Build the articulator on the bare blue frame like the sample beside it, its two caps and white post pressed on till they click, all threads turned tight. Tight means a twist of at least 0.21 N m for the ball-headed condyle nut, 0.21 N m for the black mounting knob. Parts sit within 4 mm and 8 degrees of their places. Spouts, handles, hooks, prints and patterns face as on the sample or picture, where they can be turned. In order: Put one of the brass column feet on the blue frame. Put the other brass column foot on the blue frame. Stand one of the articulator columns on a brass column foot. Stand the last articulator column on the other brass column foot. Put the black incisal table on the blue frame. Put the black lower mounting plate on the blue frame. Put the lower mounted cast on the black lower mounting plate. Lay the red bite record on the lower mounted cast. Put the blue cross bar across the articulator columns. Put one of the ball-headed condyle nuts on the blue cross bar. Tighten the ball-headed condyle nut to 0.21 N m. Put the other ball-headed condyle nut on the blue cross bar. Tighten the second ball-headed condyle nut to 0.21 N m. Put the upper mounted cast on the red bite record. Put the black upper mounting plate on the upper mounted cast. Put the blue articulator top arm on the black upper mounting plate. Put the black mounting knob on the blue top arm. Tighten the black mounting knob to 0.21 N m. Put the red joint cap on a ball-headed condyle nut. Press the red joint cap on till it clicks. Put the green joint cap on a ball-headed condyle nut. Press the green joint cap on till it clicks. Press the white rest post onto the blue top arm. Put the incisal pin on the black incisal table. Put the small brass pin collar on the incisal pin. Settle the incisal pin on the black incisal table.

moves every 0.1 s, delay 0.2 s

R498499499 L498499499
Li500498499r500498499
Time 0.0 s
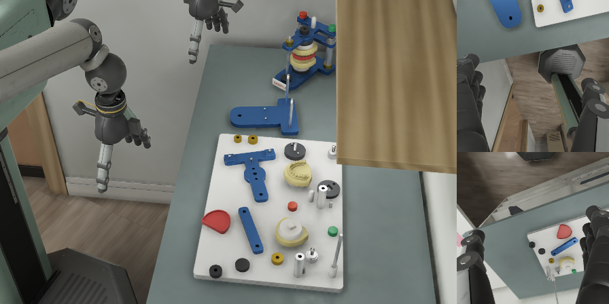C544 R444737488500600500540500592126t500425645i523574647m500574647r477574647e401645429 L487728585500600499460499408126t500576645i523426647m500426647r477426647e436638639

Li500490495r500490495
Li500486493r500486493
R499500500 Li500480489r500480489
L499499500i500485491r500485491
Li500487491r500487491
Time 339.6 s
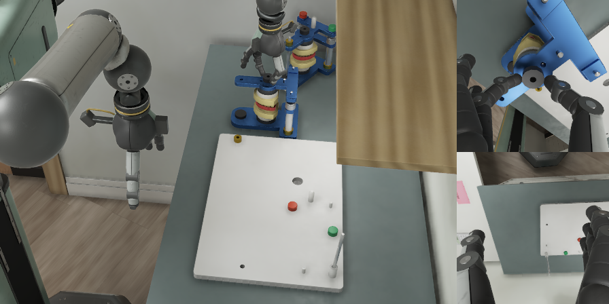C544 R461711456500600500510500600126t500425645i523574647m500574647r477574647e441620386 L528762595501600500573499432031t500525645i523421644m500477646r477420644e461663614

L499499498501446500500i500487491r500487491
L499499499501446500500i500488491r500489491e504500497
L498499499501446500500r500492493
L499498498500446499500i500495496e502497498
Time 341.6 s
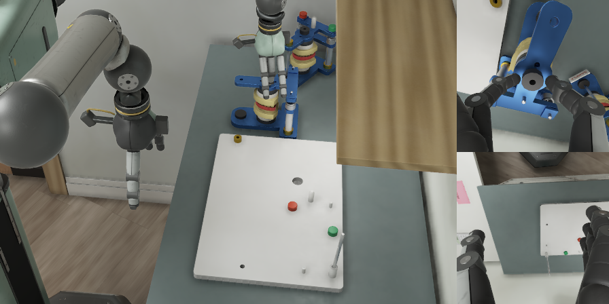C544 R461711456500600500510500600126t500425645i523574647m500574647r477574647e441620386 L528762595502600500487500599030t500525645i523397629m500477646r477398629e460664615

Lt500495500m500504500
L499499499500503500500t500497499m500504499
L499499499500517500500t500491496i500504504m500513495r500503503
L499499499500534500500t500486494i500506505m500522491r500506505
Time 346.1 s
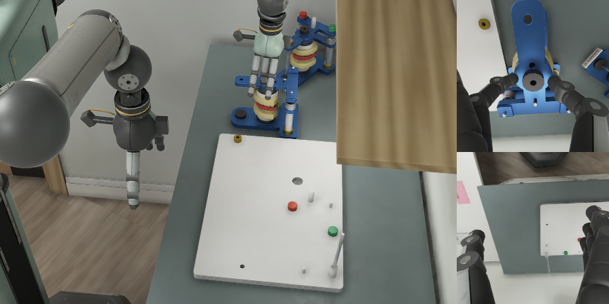C544 R461711456500600500510500600126t500425645i523574647m500574647r477574647e441620386 L528762595499600500509500600038t500529645i523402633m500473647r477402634e462664614

hold
L499499499500499500500
hold
Lt500499500m500502500r500495495
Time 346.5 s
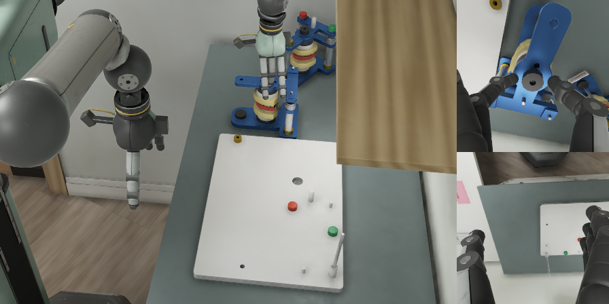C544 R461711456500600500510500600126t500425645i523574647m500574647r477574647e441620386 L528762595499600501487499599038t500529645i523402633m500473647r477402634e462665614

L499499499499500498500t500496500m500505500
L500499499m500505500
Lt500496500m500505500
L499499499500501499500t500496501m500505500
Lt500496501m500506500
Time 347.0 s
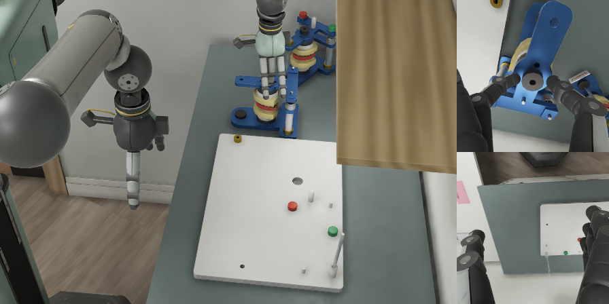C544 R461711456500600500510500600126t500425645i523574647m500574647r477574647e441620386 L528762595501600500487500599031t500526645i523402633m500477647r477402633e461665615

L498499499500499500500t500495500m500501500
L498499500500499500500t500495498i500496497m500510497r500496496
L499499500500503500500t500484494i500499499m500525489r500498499
L499499499500520500500t500475488i500502502m500539478r500501501
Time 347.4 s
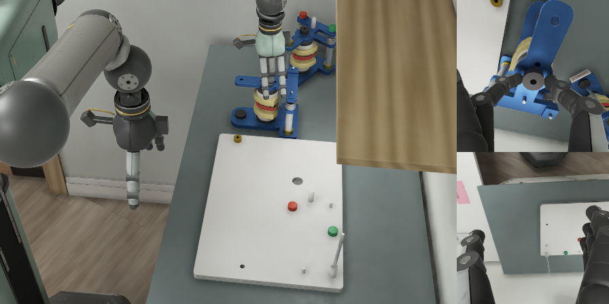C544 R461711456500600500510500600126t500425645i523574647m500574647r477574647e441620386 L528762595501600500487501599027t500523646i523402633m500479647r477402633e460665615

L499500499500538500500t500473487i500506505m500541476r500505503
L499500499500550500500t500473487i500506505r500507505
L499500499500556500500i500506505r500506505e506491493
L499500499499558500500t500474488i500506504r500507504
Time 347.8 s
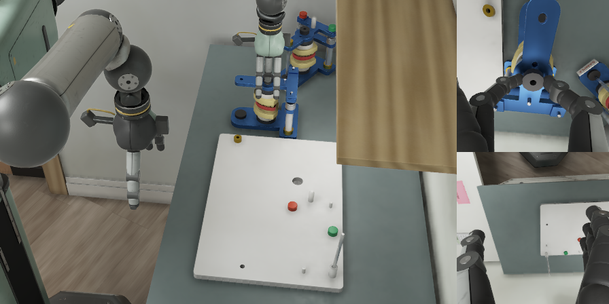C544 R461711456500600500510500600126t500425645i523574647m500574647r477574647e441620386 L528762595501600499526501597022t500521644i523404635m500481646r477405636e461664615

L499500499499559500500r500507504
L499500499500558500500i500503502r500506504
L499500499500559500500i500504503r500507504
L498500499500559500500
